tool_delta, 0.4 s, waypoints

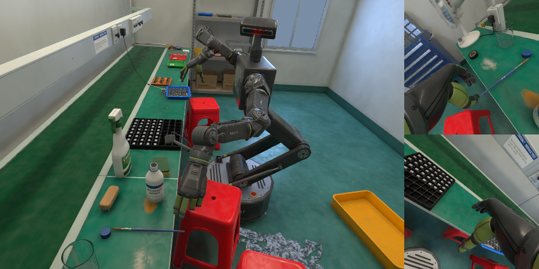R -27 445 1326, 0 100 0, -100 0 -2, 96, tips 15 -12 123, 21 106 124, 4 106 125, -13 107 122, -28 104 102. L -27 561 504, -14 99 -7, 15 10 98, 29, tips 15 -25 124, 24 -69 125, 7 -69 125, -10 -40 66, -22 -39 60. Camera 653, 3 52 86, 100 -6 0

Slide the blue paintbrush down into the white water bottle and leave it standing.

R500500500 L500489517501500500501t500500500i500500500m500500500r500500500l501500500
